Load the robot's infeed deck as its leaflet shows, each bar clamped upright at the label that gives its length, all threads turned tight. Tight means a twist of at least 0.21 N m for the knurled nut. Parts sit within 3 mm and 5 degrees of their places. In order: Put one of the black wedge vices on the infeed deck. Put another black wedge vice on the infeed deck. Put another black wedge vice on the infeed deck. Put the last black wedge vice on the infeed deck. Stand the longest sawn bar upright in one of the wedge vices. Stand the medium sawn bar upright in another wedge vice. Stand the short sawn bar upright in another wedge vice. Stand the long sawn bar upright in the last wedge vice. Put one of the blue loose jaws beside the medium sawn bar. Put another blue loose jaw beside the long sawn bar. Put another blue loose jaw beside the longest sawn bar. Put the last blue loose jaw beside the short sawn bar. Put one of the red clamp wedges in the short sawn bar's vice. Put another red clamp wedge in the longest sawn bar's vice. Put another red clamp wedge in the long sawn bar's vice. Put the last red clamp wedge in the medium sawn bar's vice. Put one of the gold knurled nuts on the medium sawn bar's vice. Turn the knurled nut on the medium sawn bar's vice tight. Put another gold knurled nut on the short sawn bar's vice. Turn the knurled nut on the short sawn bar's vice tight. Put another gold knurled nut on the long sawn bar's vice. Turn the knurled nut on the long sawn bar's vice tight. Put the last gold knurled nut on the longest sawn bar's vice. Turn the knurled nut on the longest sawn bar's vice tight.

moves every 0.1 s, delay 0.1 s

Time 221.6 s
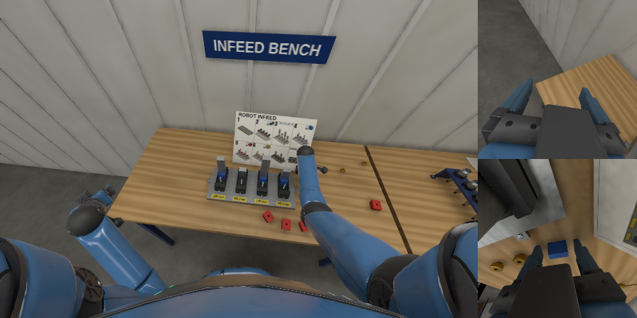C553 R588707371526596492529500596061e560636299 L367646321443560557568495573094e448652239

R500500500500500500460
R500500500500500500461
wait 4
R500498500
R500495500
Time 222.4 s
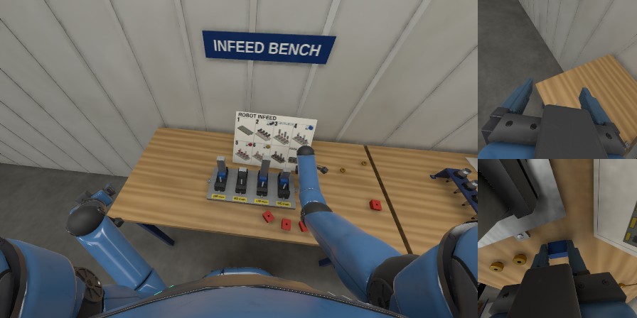C553 R588707371526596492529500596038e560636299 L367646321443560557568495573094e448652239

R500489500
R500483498
R498477495500499500500
R495474490500497500500
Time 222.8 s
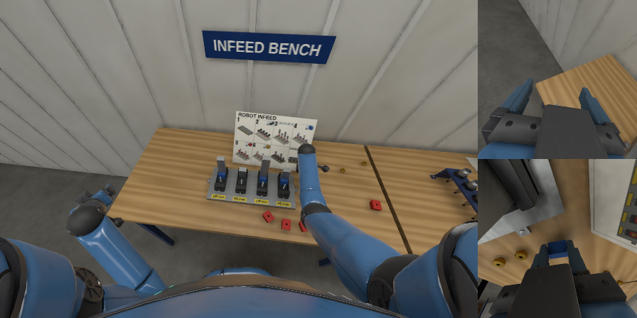C553 R588703371526596492529500596038e560636297 L367646321443560557568495573094e448652239

R490472483500492500500
R485472476499487501500
R479471471499482502500
R474470468499478502500
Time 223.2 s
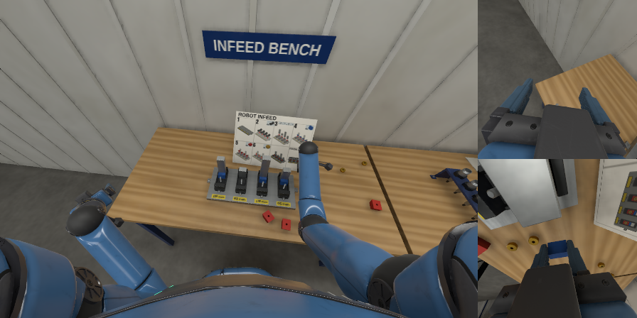C553 R584691364526596496518500598038e557642288 L367646321443560557568495573094e448652239

R470473471500476501500
R466477477502476500500
R462483484503475500500
R458487491502474500500
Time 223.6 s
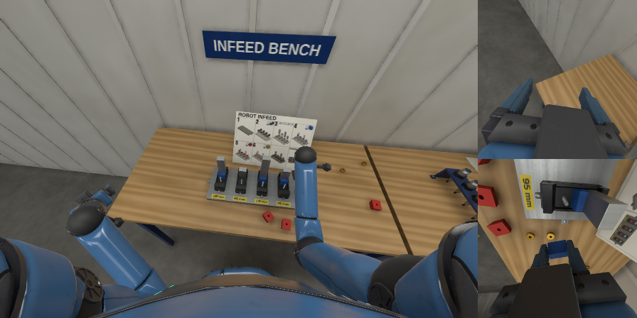C553 R571679352524597506483498599038e553648273 L367646321443560557568495573094e448652239

R451491497500472501500
R446494502499470501500
R444497509498469500500
R443498514497469500500
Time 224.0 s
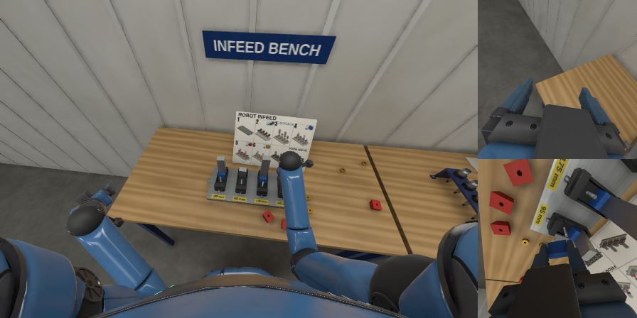C553 R550675350519597516444497583038e549650268 L367646321443560557568495573094e448652239

R443498518498470500500
R445499521500470500500
R447499521501473500500
R450499520502476500500
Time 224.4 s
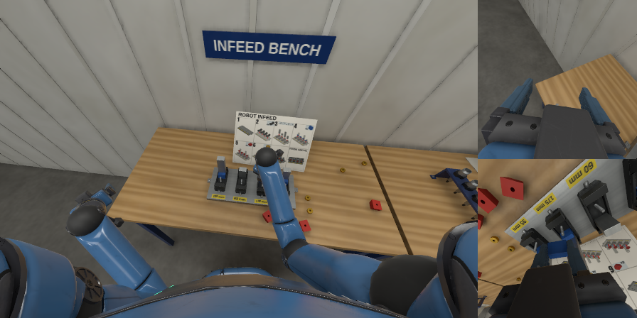C553 R526674357512597521413500549038e542647274 L367646321443560557568495573094e448652239

R458502519502480500500
R466507517502484500500
R475513516502488500500
R482519514501491500500
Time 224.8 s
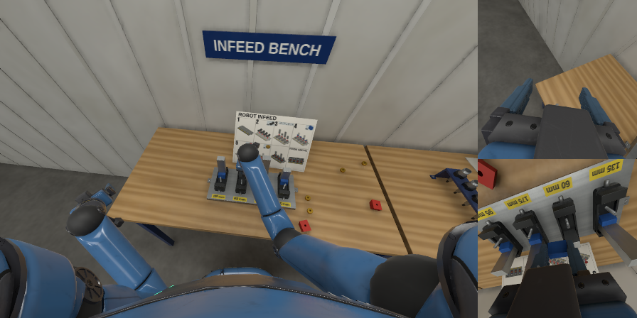C553 R508676365505597525402500521038e536644281 L367646321443560557568495573094e448652239

R489525512
R494529509501498500500
R498525506
R500519503
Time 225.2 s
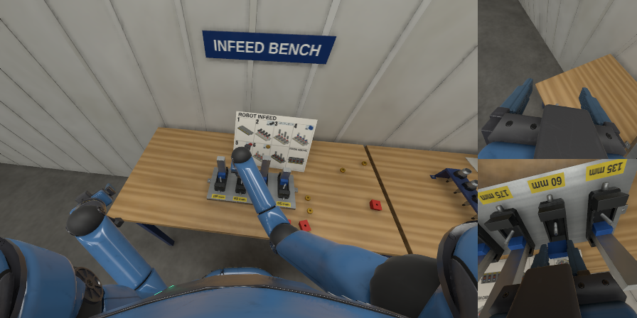C553 R502686370504596527401500512038e534643283 L367646321443560557568495573094e448652239

R501511501
R500505500
R500502500
R500501500
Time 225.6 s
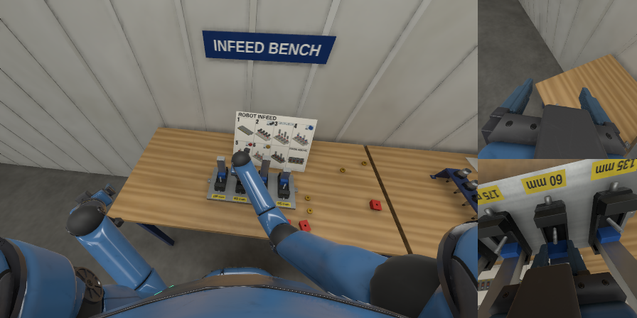C553 R502692371503596527401500512038e534643283 L367646321443560557568495573094e448652239

hold
hold
hold
R501501500
R501504501
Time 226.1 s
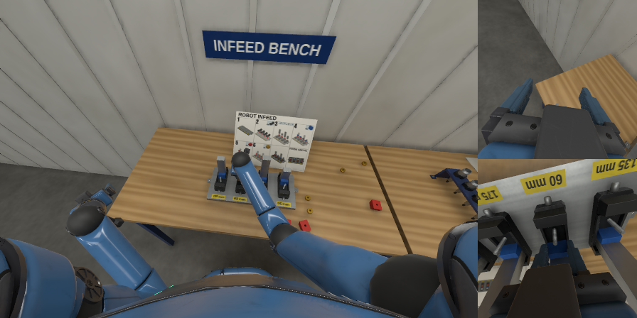C553 R502693371503596527401500512038e534643283 L367646321443560557568495573094e448652239

R501505501
R501504501500501501500
R500504501
R500505501500500500500
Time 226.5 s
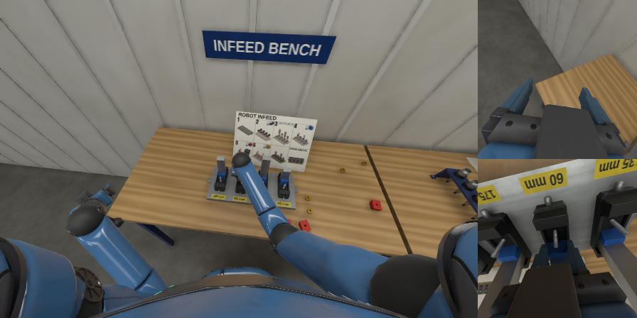C553 R502695371503596527401500512038e534643283 L367646321443560557568495573094e448652239

R500505500
R500505500
R500503500
R500501501
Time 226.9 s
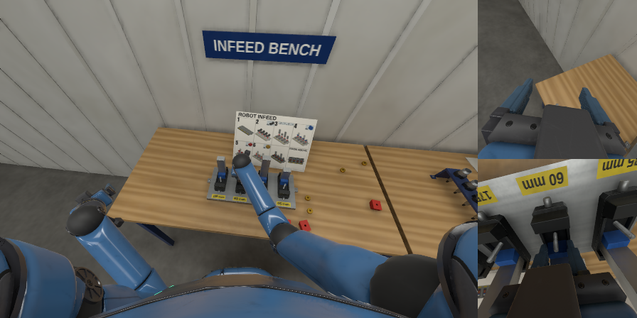C553 R502698372503596527401500512038e534643283 L367646321443560557568495573094e448652239

hold
hold
R500501500500500500511
hold
hold
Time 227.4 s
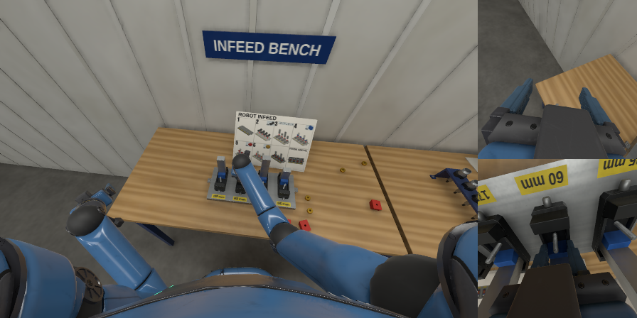C553 R502698372503596527401500512038e534643284 L367646321443560557568495573094e448652239

hold
hold
hold
R500496499
R500491497
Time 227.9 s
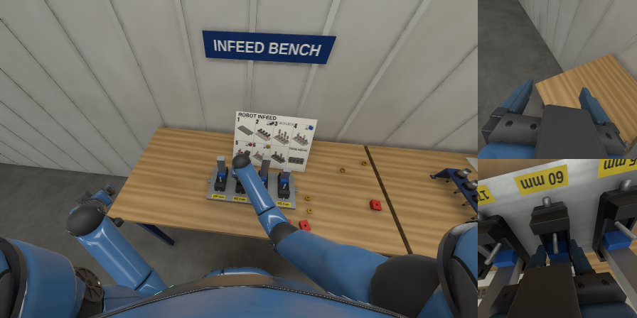C553 R502698372503596527401500512049e534643284 L367646321443560557568495573094e448652239

R501480494500501500500
R504469490499504501500
R514463483499515503500
R524462478498527505514
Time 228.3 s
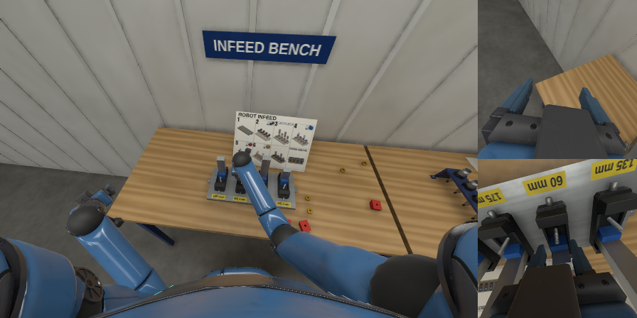C553 R503690369503596527401499515049e535643282 L367646321443560557568495573094e448652239

R530468475497534507500
R533476474497537507500
R535489474498537506500
R534499474498537506500
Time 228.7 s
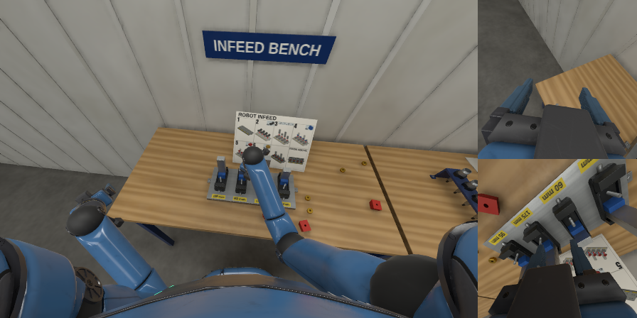C553 R515676359505597522419491558057e540646277 L367646321443560557568495573094e448652239

R533507475498537506500
R531511476498537506500
R530512476498537506500
R530511477499536505500
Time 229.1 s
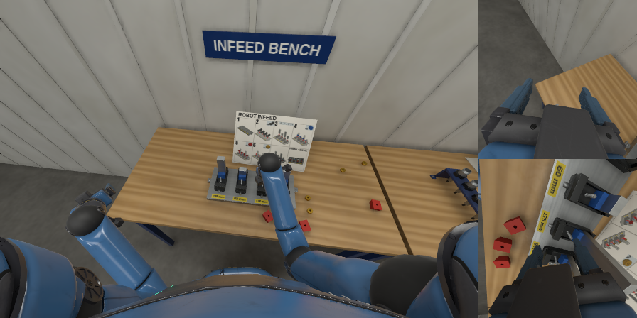C553 R529678348506598516464487592063e546650267 L367646321443560557568495573094e448652239

R530509477499536505500
R530507477500536505500
R530505477501536505500
R531502476501537505500
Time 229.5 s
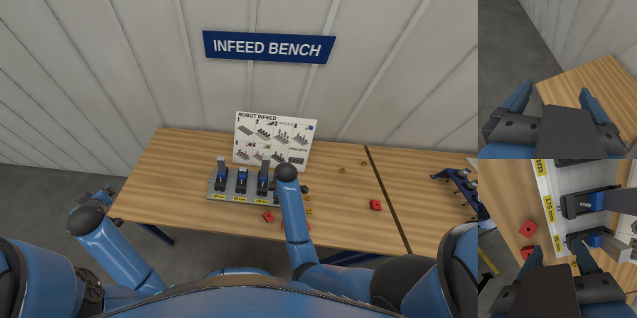C553 R542682338505599512519487597063e550652257 L367646321443560557568495573094e448652239

R532501475501537505500
R533501475501536505500
R534504474500536504500
R535507473498535504500
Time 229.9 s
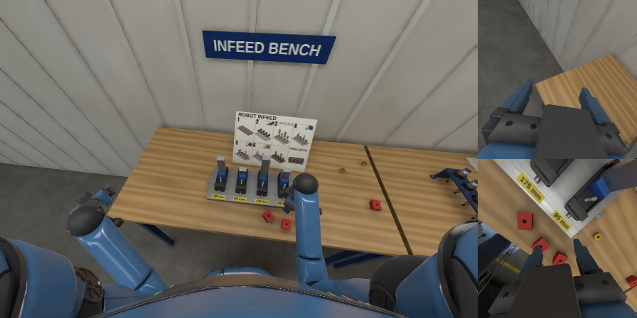C553 R556682327504599511569489572063e552652246 L367646321443560557568495573094e448652239

R533512474495531504500
R529517476494527503500
R522521481494521502500
R515522487495514502500
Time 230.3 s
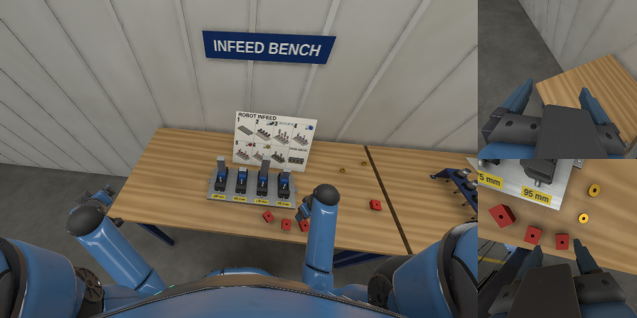C553 R571688316501600505595497531063e550652240 L367646321443560557568495573094e448652239

R508516494497507501500
R502509498
R500504500
R500502500
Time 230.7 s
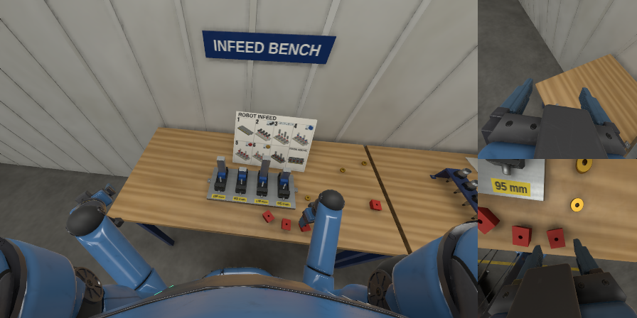C553 R575695312499600500598501518063e549652239 L367646321443560557568495573094e448652239

hold
hold
hold
R500504500
R499509499
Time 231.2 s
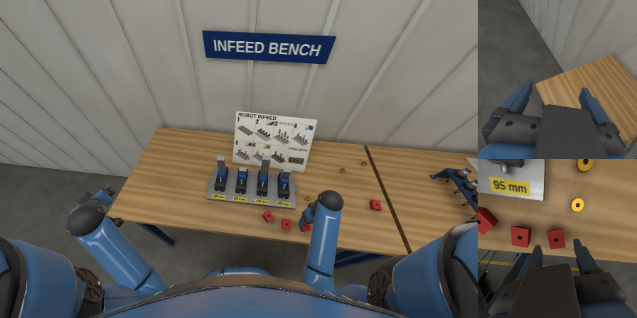C553 R575695313500600500598500519063e549652239 L367646321443560557568495573094e448652239

R499516498
R499521498
R499521499
R499518499
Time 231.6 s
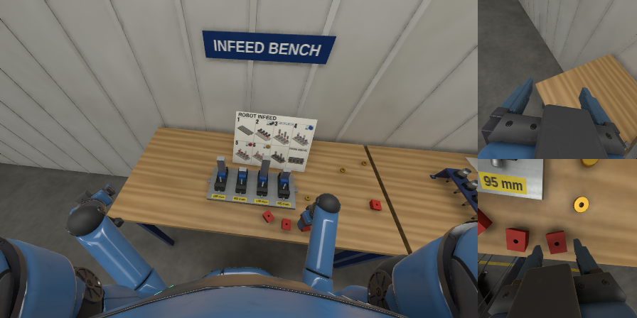C553 R575702312500600500598500519063e548652237 L367646321443560557568495573094e448652239

R500512499
R500506500
R500502500
hold
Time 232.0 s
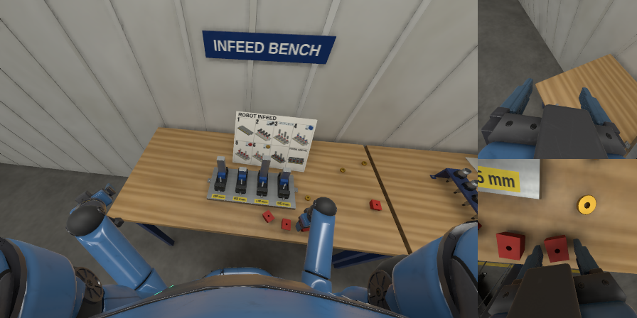C553 R574708312500600500598500519063e548652237 L367646321443560557568495573094e448652239

R500500500500499500460
R500500500500499500460
R500500500500500500460
hold
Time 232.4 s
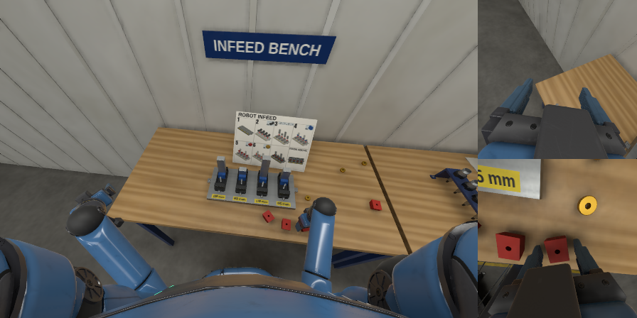C553 R574708312500600500598500520063e548652237 L367646321443560557568495573094e448652239

R500500500500500500460
R500500500500500500460
R500500500500500500490
R500500500500500500490
R500500500500500500490
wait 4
R500496500
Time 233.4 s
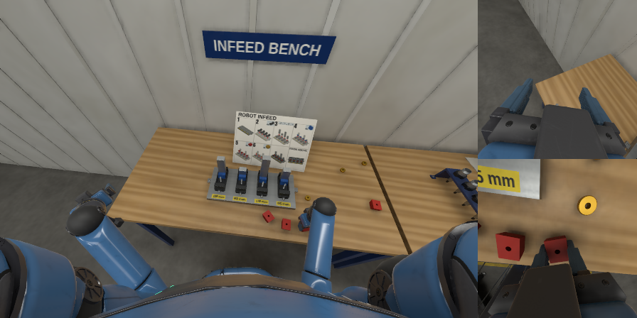C553 R574708312500600500598500519038e548652237 L367646321443560557568495573094e448652239

R500491500
R499482501
R496474503
R488473509500501500500
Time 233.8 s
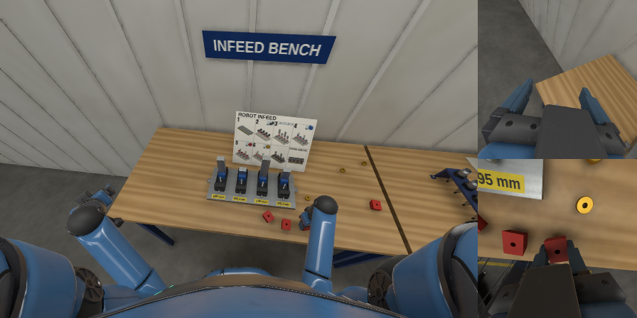C553 R574703312500600500598500519038e548652237 L367646321443560557568495573094e448652239

R477477517500502500500
R466480525500504500500
R457480531501505500500
R452477535504506501500
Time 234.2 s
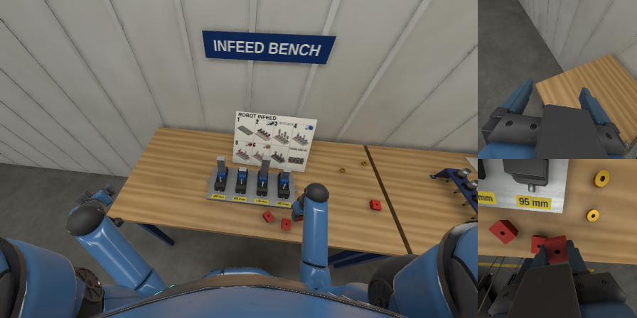C553 R562693321501600500599499515038e551652242 L367646321443560557568495573094e448652239

R451475535507506501500
R450475535508507502500
R449477535507507503500
R447483535504507503500
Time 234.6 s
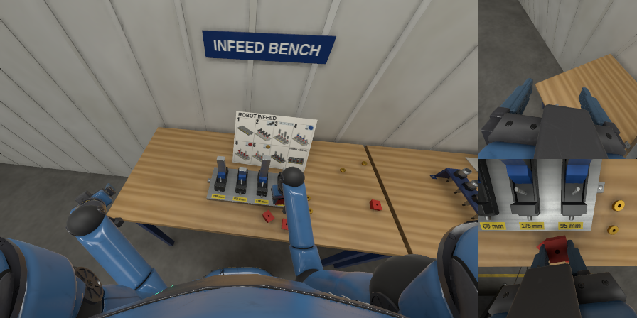C553 R541683336500600509600500505038e551652254 L367646321443560557568495573094e448652239

R446489535501507503500
R447494536497507502500
R448499536494507500500
R453502536494506499500
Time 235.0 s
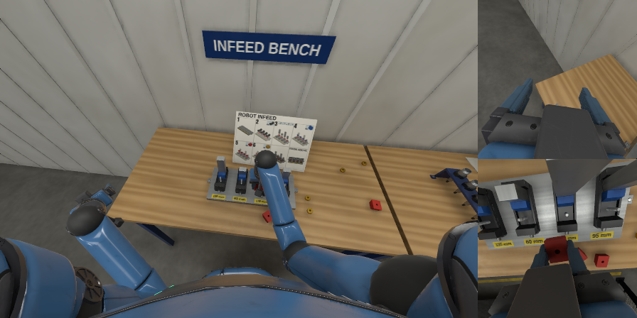C553 R517679351498600507600502494038e544648272 L367646321443560557568495573094e448652239

R460505534495504499500
R472509526497503500500
R483512517
R493511508
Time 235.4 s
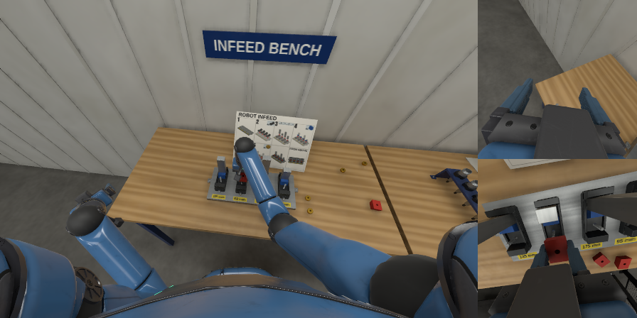C553 R502683363500600500599500488038e534639290 L367646321443560557568495573094e449652239

R499506502
R501503500
R500501500
hold
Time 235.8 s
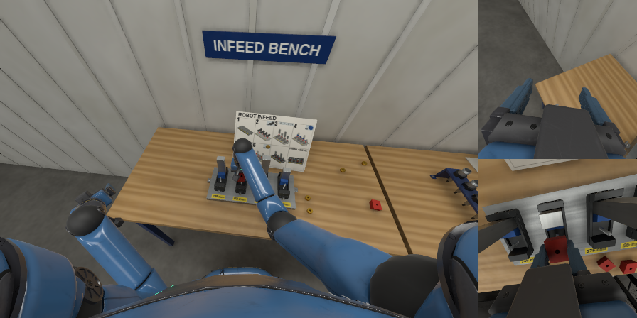C553 R501686365500600501599500488038e532638292 L367646321443560557568495573094e448652239

hold
hold
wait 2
R501500500501501500500
R501502500
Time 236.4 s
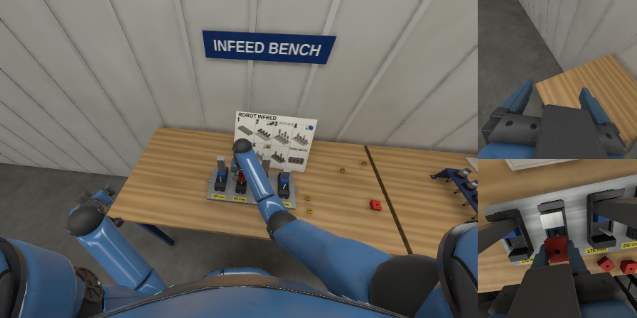C553 R501686365500600501599500488038e532638291 L367646321443560557568495573094e448652239

R500503500
R500504500
R500504500
R500504499
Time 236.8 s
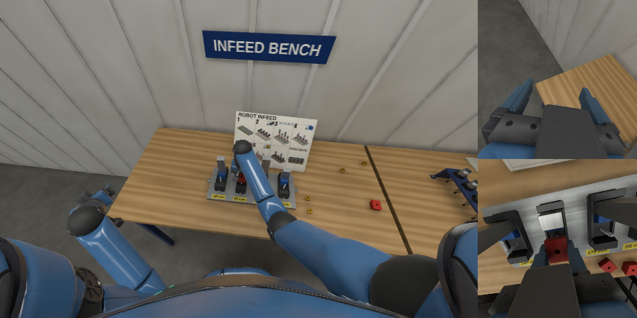C553 R501688365500600502599500488038e533638291 L367646321443560557568495573094e448652239

R500504500
R500505500
R500504500
R500504500
